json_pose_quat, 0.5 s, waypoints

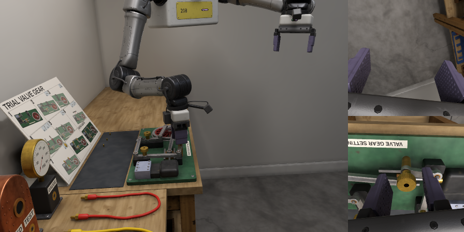R 407 -360 82, 0 0 -100, 92 -40 0, 45. L 573 6 344, 2 -15 -99, -94 -35 3, 94. Base. Camera 1132 -890 450, -78 55 -31, 59 80 -6
{"right": {"position": [0.407, -0.360, 0.082], "rotation": [0.001, 0.837, 0.548, 0.001], "gripper": 0.045}, "left": {"position": [0.573, 0.006, 0.344], "rotation": [0.055, 0.821, -0.566, 0.053], "gripper": 0.094}, "base": [0.000, 0.000, 0.000]}

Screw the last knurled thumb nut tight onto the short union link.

{"right": {"position": [0.408, -0.361, 0.160], "rotation": [0.034, 0.836, 0.547, 0.028]}}
